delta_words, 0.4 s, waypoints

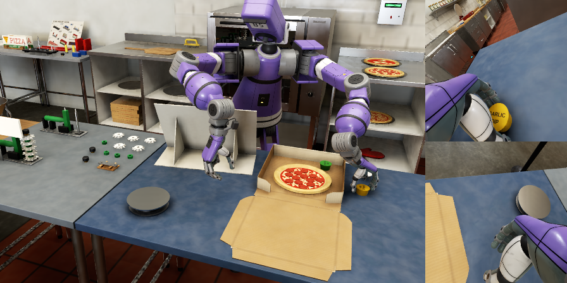R 49 625 1148, 49 86 12, -80 50 -32, 40, tips 15 19 124, 23 74 126, 6 75 125, -10 40 66. L 573 727 1213, 0 100 0, -96 0 -27, 61, tips 15 -8 125, 24 -84 126, 7 -82 125, -10 -40 66. Base. Camera 1570, 0 41 91, 100 -1 0

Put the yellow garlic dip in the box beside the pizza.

R open 1t500499500m500500500r500500501 L right 0 close 13t500494500i500508500m500508500r500500500 B500500500
